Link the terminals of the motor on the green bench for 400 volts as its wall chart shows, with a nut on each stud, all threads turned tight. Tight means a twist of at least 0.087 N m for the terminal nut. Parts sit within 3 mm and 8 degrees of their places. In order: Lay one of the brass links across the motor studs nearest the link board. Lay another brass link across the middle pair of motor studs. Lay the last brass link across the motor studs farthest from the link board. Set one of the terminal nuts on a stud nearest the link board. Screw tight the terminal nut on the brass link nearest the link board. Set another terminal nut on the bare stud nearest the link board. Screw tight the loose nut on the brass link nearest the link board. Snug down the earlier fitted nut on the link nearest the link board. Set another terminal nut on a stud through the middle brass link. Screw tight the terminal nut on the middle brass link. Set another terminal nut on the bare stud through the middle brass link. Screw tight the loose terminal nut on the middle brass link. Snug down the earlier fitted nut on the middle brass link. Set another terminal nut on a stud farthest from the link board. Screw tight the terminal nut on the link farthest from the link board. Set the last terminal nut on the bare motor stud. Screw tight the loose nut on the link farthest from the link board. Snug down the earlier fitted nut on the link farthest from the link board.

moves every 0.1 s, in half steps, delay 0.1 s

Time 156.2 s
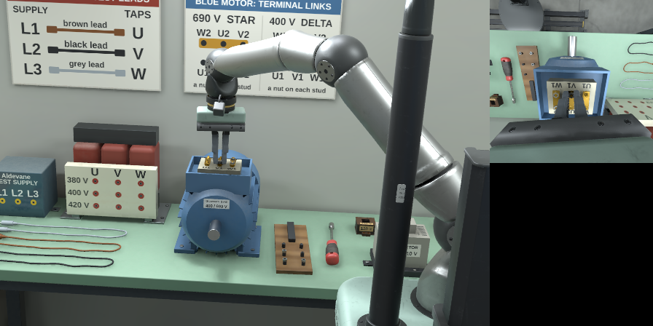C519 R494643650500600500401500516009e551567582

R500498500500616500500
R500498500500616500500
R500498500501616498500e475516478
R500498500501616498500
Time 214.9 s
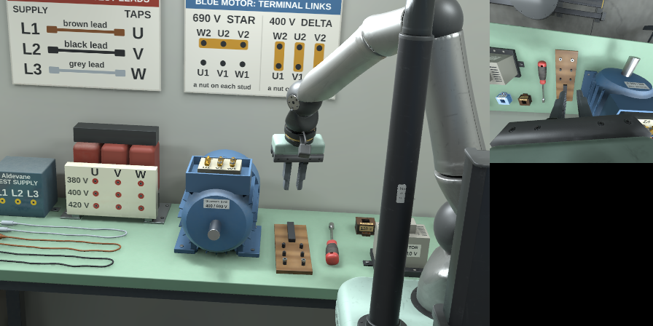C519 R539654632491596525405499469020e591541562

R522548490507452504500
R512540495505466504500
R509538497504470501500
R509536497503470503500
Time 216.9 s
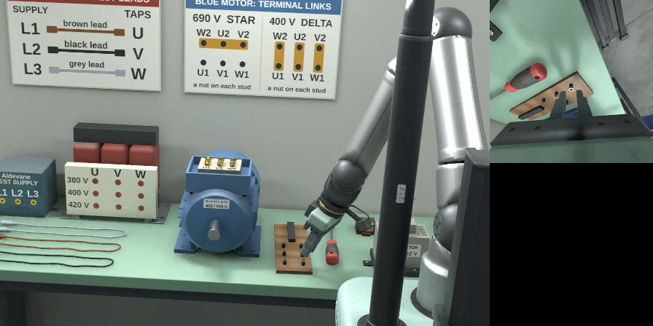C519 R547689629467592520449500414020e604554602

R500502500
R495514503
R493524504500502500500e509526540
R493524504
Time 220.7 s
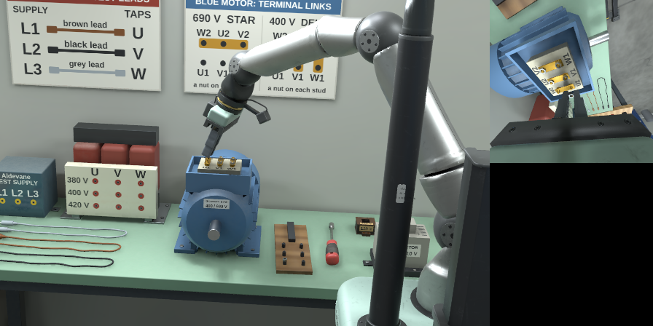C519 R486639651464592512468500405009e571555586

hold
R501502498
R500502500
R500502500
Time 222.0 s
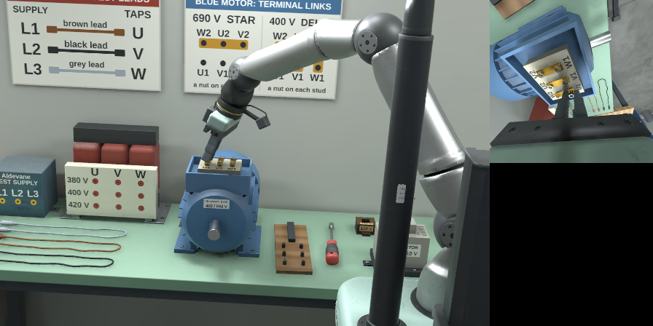C519 R486641651464592512468500405009e570555587

hold
hold
R500500500500514500500
R500500500500530500500
R500500500500544500500e479496465
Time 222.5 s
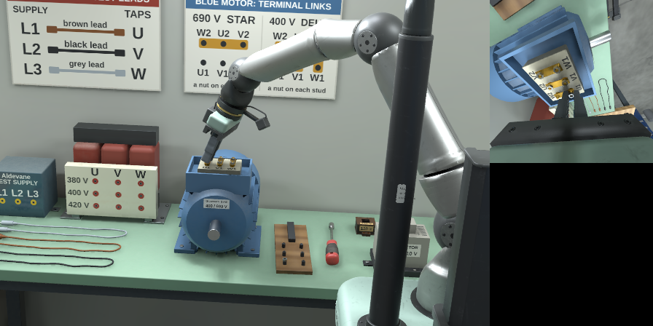C519 R486641651465592516458500409009e569555584

R500500500500552500500
R500500500500556500500
R500500500500558500500
R500500500500554500500
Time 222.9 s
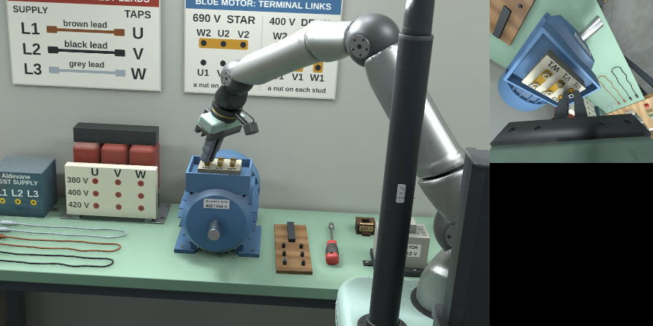C519 R486641651476592530424501435009e562556575

R500500500499546502500
R500500500499534502500
R500500500500522500510
R501500498500512500508
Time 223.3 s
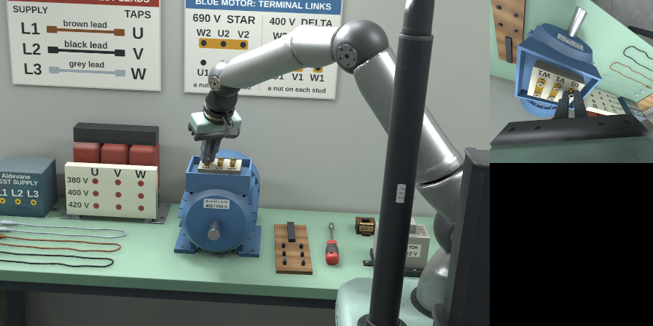C519 R486641651484592535410500457009e557558571

R501500498
hold
R500500500498498499500
R500498500496486493500
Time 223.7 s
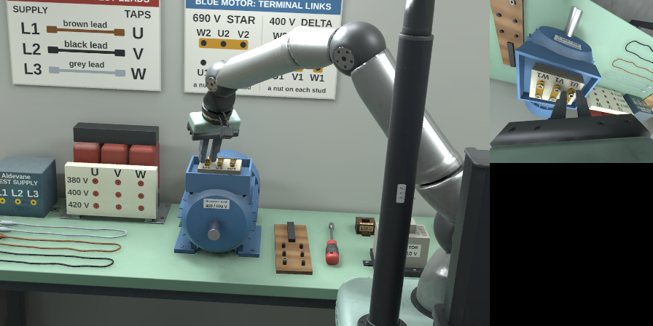C519 R486641651485592535408500460017e557558571

R500498500492472485500
R500498500490452478500
R500500500487432473500
R500502500486414471500e495522546
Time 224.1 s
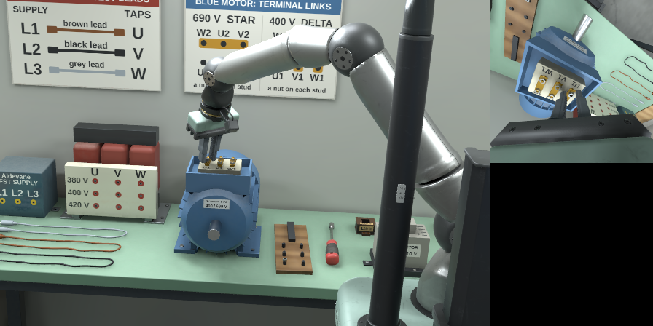C519 R486641651490597523430509430017e557560579

R500502500485402473500
R501502498486396477500
R502502501487396481500
R500502500487396486500
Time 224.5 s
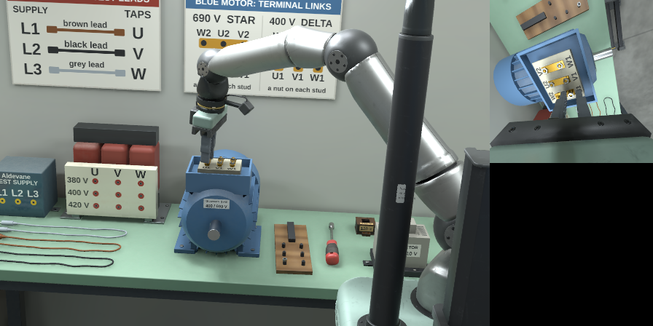C519 R487641650496600507501507400017e557565589

R500500500491394489500
R500500500493394494500
R500500500497396497500
R500500500498396499500e506506514
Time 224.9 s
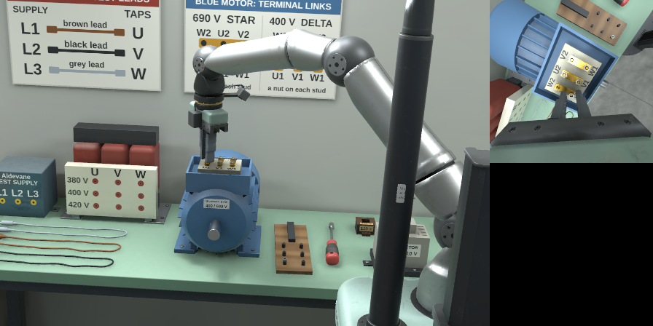C519 R486641650500600500566500425017e558569597

R500500500500396500500
R500500500500394500500
R500500500500396500500
R500500500500410500500
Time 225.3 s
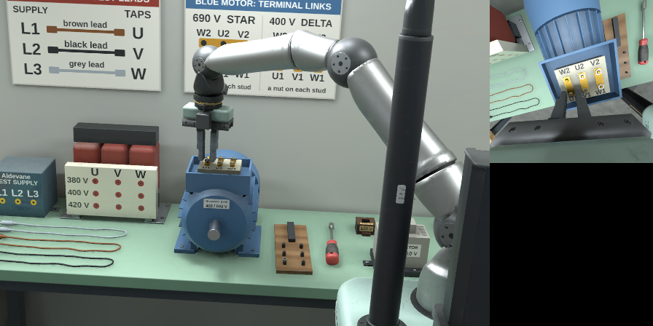C519 R487641651500600500600500506017e561570600

R500500500500426500483
R500500500500458500500
R500500500500486500500
hold
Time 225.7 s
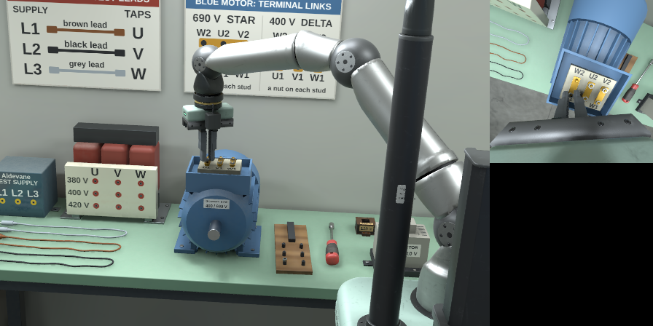C519 R486641651500600500592500540009e562570602

R500500500500508500500
R500500500500548500500
R500500500500592500500
R500500500500610500500
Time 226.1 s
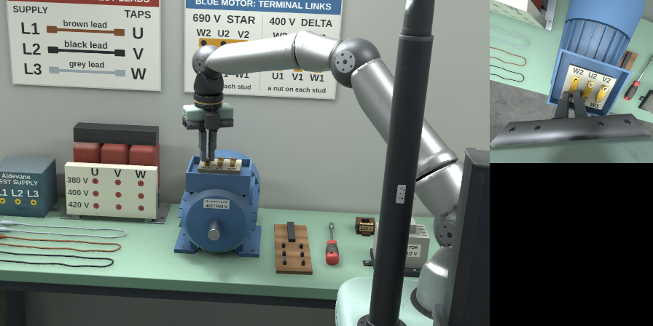C519 R486641650500600500599500516009e561570600

R500500500500610500500
R500500500500612500500e482496478
R500502500500612500500
R500502500501612498500
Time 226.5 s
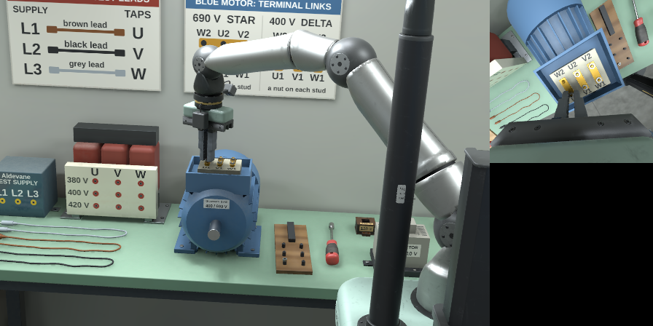C519 R486641651500600500576500435009e557569596

R500502500500612500500
R500502500500612500500
R500502500500612500500
R500502500500612500500
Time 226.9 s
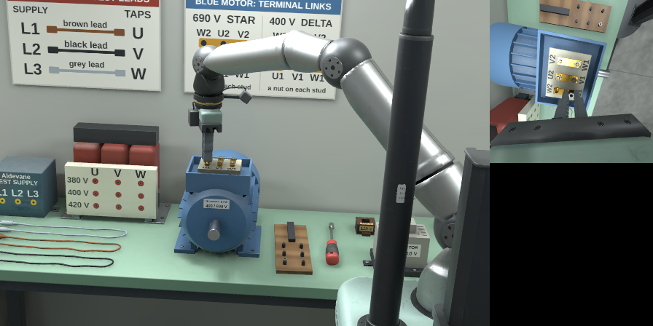C519 R486641651500600500489500401009e555569592

R500502500500612500500
R500502500500612500500e481504480
R500502500500612500500
R500502500500612500500
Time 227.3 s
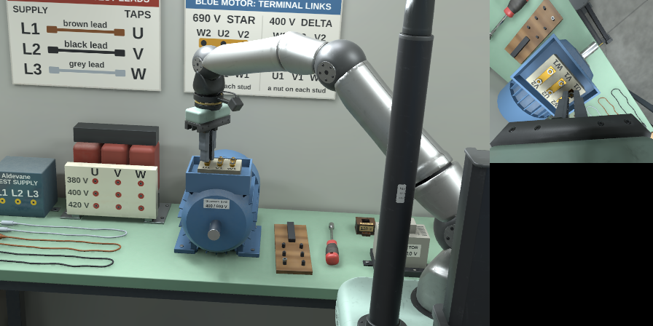C519 R486641651500600500424500435009e551570588

R500502500498612499500
R500502500500612500500
R500502500500612500500
R500502500500612500500e481508480
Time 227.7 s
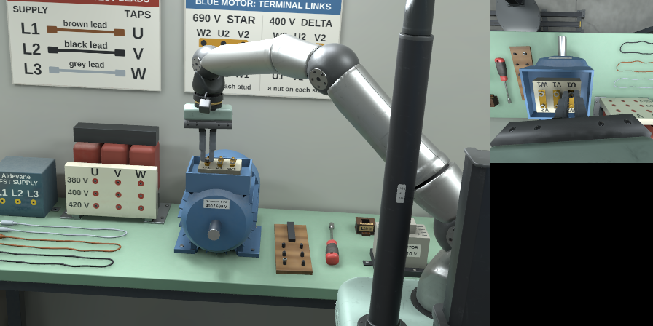C519 R486641651500600500404500526009e548571585

R500502500500612500500
R500502500500612500500
R500502500500612500500
R500502500500612500500
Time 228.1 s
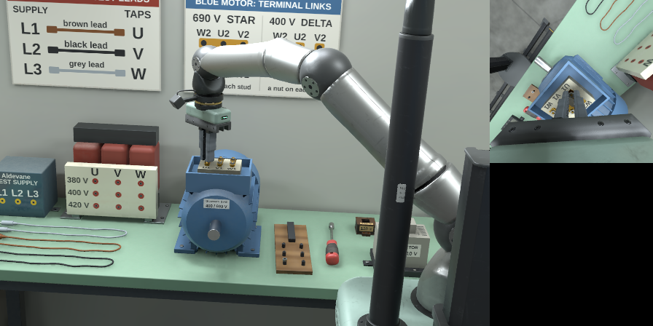C519 R487641651500600500458500591009e544573581

R500502500500608500500
R500502500500596500500
R500502500500578500510e485512487
R500502500500544500508
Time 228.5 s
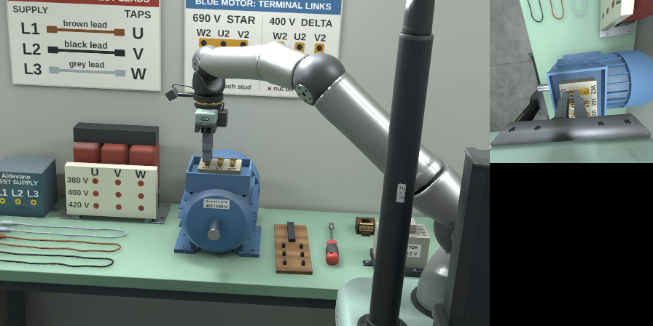C519 R487641651500600500523500597009e541575579

R500500500500514500500
hold
hold
hold
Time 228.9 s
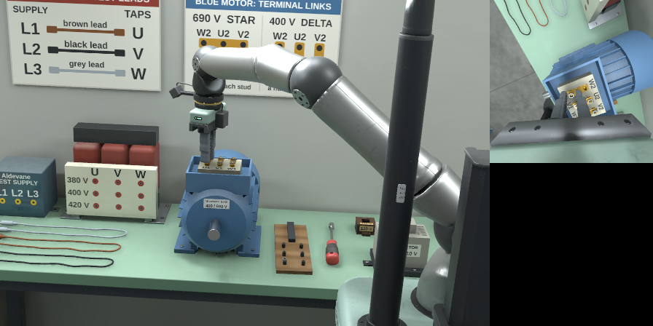C519 R486641650500600500535500594017e541576578

R500500500500450500500
R500500500500400500500
R502500501500384500500
R500500500500384500500
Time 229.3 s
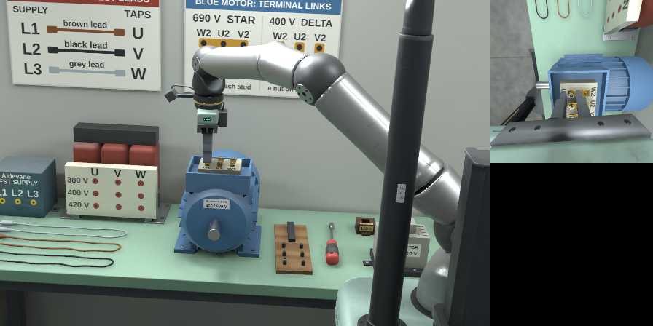C519 R487642650500600500476500597017e543573581

R500500500500384500500
R499500502500384500500e513494512
R500500500500384500500
R498500499500382500500
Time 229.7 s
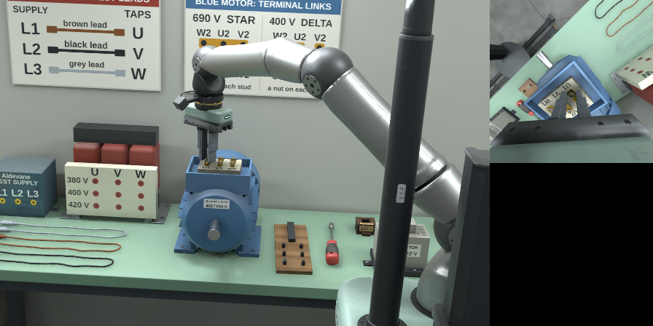C519 R486642651500600500409500542017e547572584

R500500500500382500500
R500500500500384500500
R500500500500384500500
R500500500500384500500
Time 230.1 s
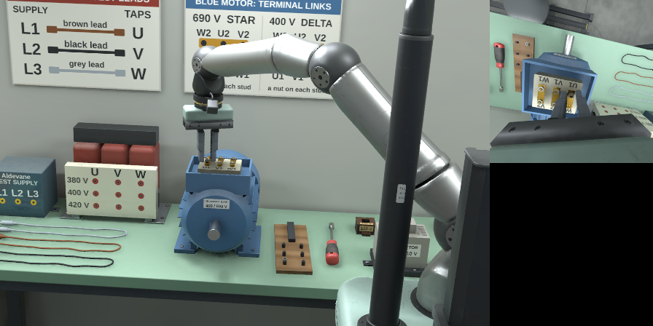C519 R486641651500600500411500454017e551570588

R500500500500384500500e513496514
R500500500500384500500
R500500500500384500500
R502500501500384500500
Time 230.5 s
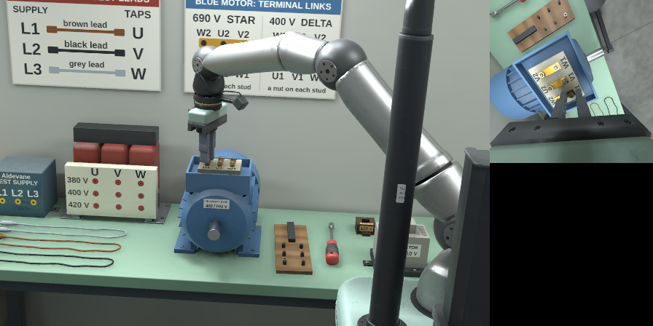C519 R486642651500600500480500402017e554569592

R501500498500384500500
R498500499500384500500
R500500500500384500500
R500500500500384500500e509502513
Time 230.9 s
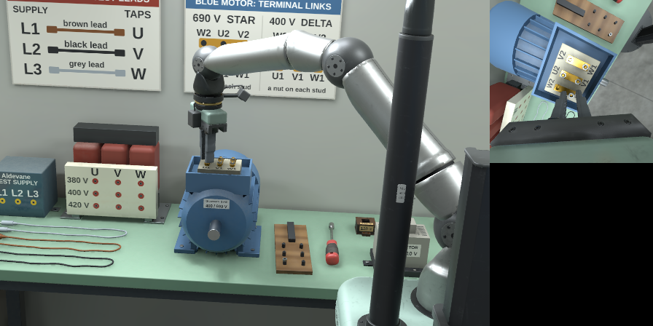C519 R486642651500600500564500423017e558569596

R500500500500384500500
R500500500500386500500
R502500501500400500500
R500500500500422500483
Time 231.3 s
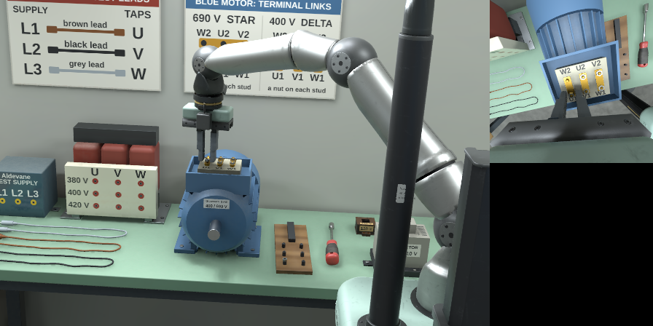C519 R487641651500600500600500497017e560570600

R500502500500456500500
hold
hold
R500502500500508500500
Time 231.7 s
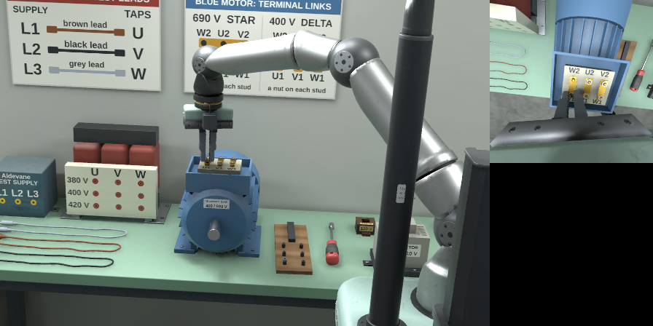C519 R486641650500600500599500517009e561570601

R500502500500550500500
R500502500500594500500
R500502500500612500500
R500502500501616498500
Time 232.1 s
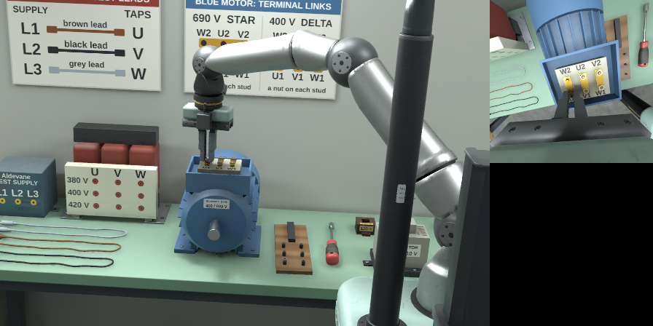C519 R486641650500600500586500449009e559569598

R500502500501618498500e482498476
R500502500500616500500
R500502500500616500500
R502502501500618500500
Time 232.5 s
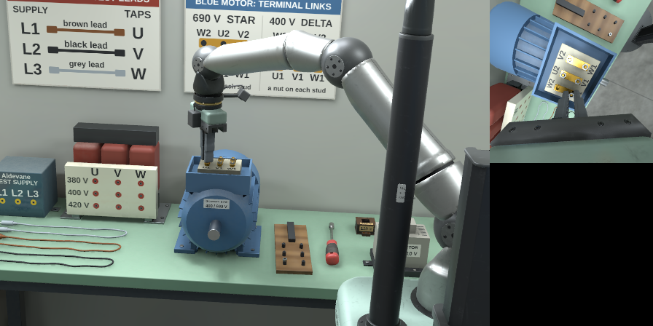C519 R486642651500600500524500403009e556569594

R502502501500616500500
R500502500500616500500
R500502500498616499500e479506479
R500502500498616499500
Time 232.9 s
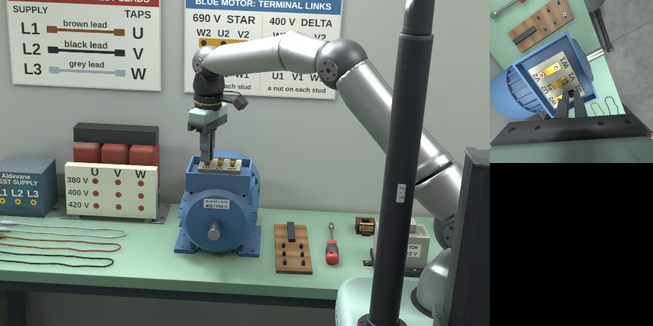C519 R486642651500600500439500421009e552569590

R501502498500616500500
R501502498500616500500
R501502498500618500500
R501502498500616500500
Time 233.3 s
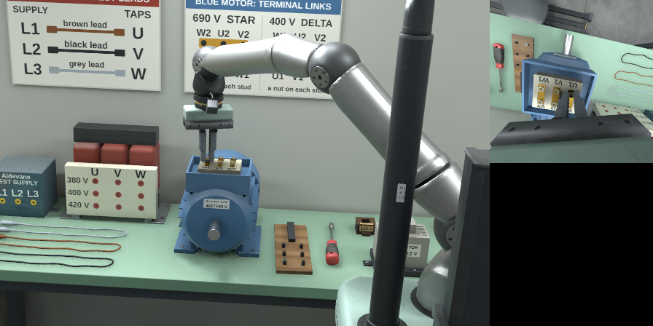C519 R486642651500600501401500510009e549570586

R501502498498616499500
R500502500498616499500e480514482
R500502500500616500500
R500502500500616500500
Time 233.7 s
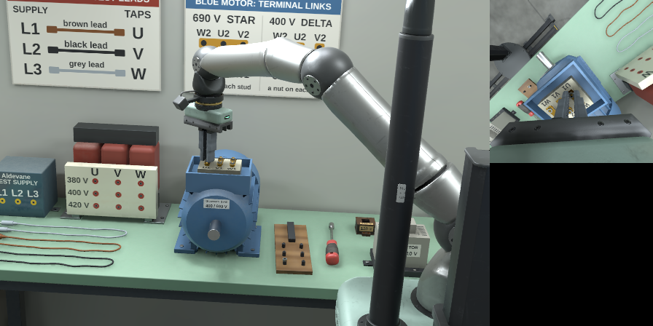C519 R487642651500600500445500584009e545573582

R500502500500616500500
R500502500500614500500
R500502500500600500500
R500502500500578500510
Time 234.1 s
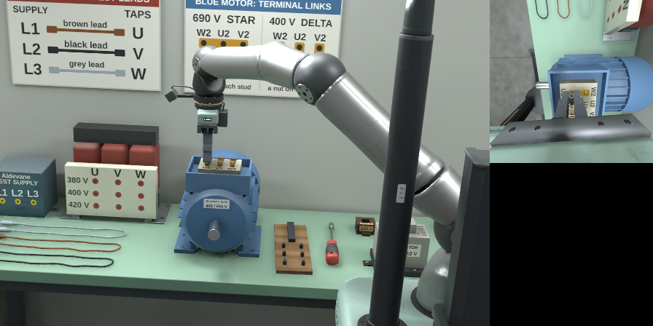C519 R487642651500600500515500599009e542575579

R500502500500544500508
R500500500501514498500
hold
R500500500500500500500
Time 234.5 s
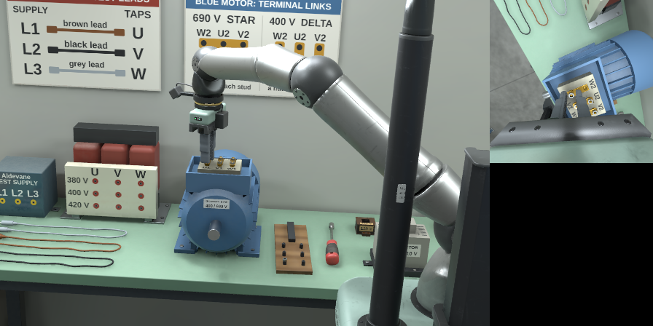C519 R486642650500600500535500594017e541575579

hold
hold
hold
R500500500500450500500e503498503
R500500500500400500500
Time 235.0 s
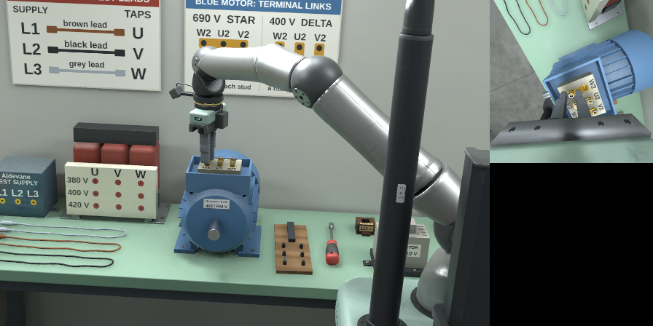C519 R487642650500600500520500598017e541575579

R499500502500384500500
R500498500500384500500
R500498500500384500500
R500500500500382500500
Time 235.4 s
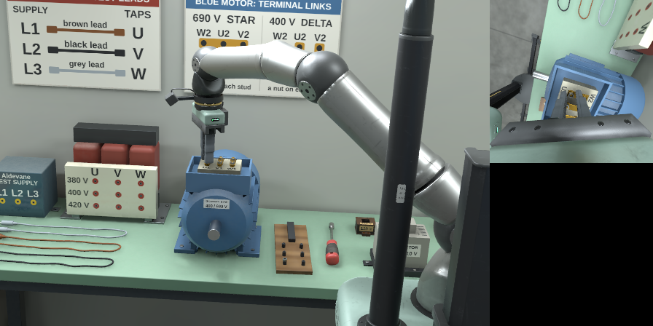C519 R486642650500600500445500584017e545572583

R500500500500384500500e513492512
R500500500500384500500
R498500499500384500500
R502500501500384500500
